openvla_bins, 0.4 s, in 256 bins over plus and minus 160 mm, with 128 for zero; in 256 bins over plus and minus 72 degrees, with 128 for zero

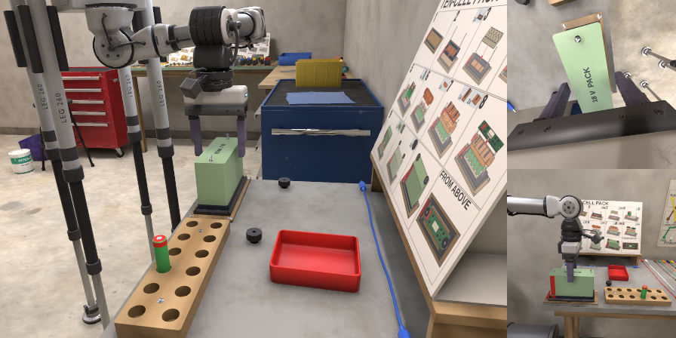R -66 -38 698, 3 93 37, -99 -3 16, 76. Camera 327, -3 -93 -37

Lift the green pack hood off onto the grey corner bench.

128 136 131 128 128 128 176
